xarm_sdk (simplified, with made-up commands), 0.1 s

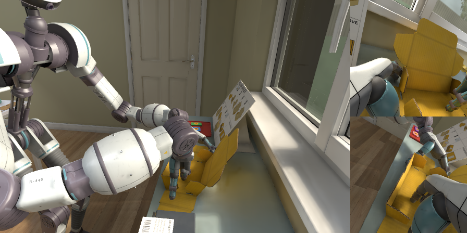R 719 -100 833, -1 -18 -98, 7 98 -18, 80, tips 21 -14 152, 22 119 155, 8 54 93. L 736 93 820, 3 -82 -57, -100 -3 -1, 119, tips 16 20 146, 28 -141 142, 6 -145 141. Base. Camera 858 -682 1346, -24 89 -39, 96 27 1
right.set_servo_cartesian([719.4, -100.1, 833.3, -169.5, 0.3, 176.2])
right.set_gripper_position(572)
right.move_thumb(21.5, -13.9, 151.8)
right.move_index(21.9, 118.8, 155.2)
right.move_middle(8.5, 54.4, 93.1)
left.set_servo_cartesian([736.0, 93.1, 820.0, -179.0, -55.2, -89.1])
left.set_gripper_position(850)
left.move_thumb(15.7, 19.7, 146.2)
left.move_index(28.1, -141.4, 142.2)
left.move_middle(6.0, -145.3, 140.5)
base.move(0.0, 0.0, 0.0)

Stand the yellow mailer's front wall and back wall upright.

right.set_servo_cartesian([717.6, -106.0, 814.3, -165.1, -0.2, 176.5])
right.set_gripper_position(546)
right.move_thumb(21.2, -13.4, 152.1)
right.move_index(24.9, 111.8, 157.2)
right.move_middle(8.0, 54.4, 92.9)
left.set_servo_cartesian([738.1, 90.4, 819.7, -179.7, -55.1, -88.2])
left.move_thumb(19.7, 7.7, 151.2)
left.move_index(29.1, -130.4, 148.2)
left.move_middle(6.0, -139.3, 144.5)
base.move(0.0, 0.1, 0.0)
